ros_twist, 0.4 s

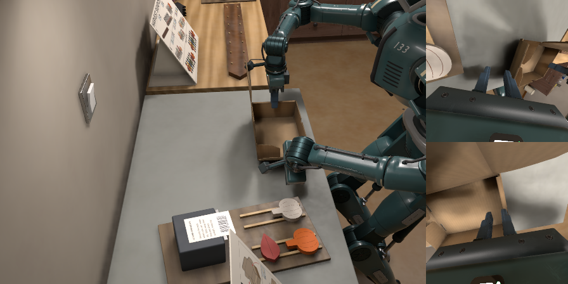R 438 -102 77, -1 0 -100, 0 -100 0, 20. L 433 231 69, 2 -59 -81, 1 -81 59, 30. Base. Camera 606 1173 927, 3 -78 -62, -100 0 -5

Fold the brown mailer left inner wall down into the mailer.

right_twist: {linear: {x: 0.000, y: 0.000, z: 0.000}, angular: {x: 0.00, y: 0.00, z: 0.00}}
right_gripper: {position: 0.020}
left_twist: {linear: {x: 0.002, y: -0.106, z: 0.083}, angular: {x: 0.23, y: 0.00, z: 0.00}}
left_gripper: {position: 0.045}
cmd_vel: {linear: {x: 0.000, y: 0.000}, angular: {z: 0.000}}
